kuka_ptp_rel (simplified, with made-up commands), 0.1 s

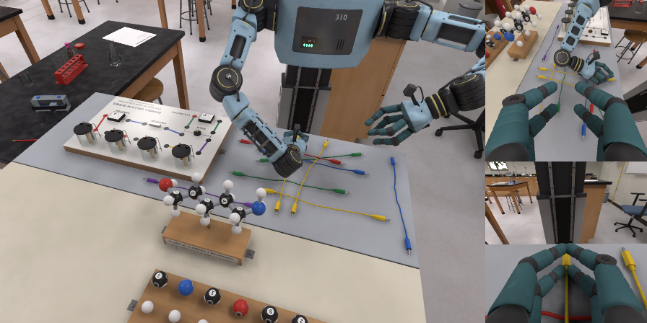R joints 63 19 -105 69 136 -97 -35, 259 -52 877, -93 19 -31, 20 98 0, 0, tips 19 -5 130, 19 6 130, -19 9 132, -19 -8 132. L joints 91 65 -95 107 -44 57 -156, 453 122 1078, -3 -79 -61, -100 3 0, 23, tips 19 20 131, 19 -20 131, -19 -20 131, -19 20 131. Torso joints 749. Base. Camera 1115 -182 1585, -71 -5 -70, -9 100 2

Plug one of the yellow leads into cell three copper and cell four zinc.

R: PTP_REL {A1 1.30, A2 1.38, A3 -0.08, A4 2.00, A5 0.66, A6 1.01, A7 1.02}
L: PTP_REL {A1 0.11, A2 0.31, A3 0.08, A4 0.01, A5 0.12, A6 0.33, A7 -0.11}
L: GRIP(23.7)
